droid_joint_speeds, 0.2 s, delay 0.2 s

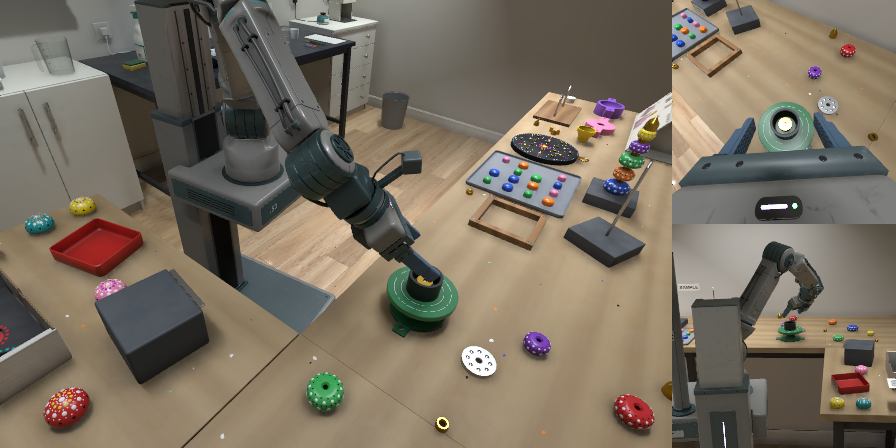R joints 60 33 27 95 41 49 79, 595 -257 134, 59 42 -69, 58 -81 1, 84. Torso joints 452. Camera 675 -731 525, -35 72 -60, 88 47 6

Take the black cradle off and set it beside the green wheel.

[0.04, 0.22, 0.10, 0.09, 0.00, -0.26, -0.17, 0.24, 0.001]
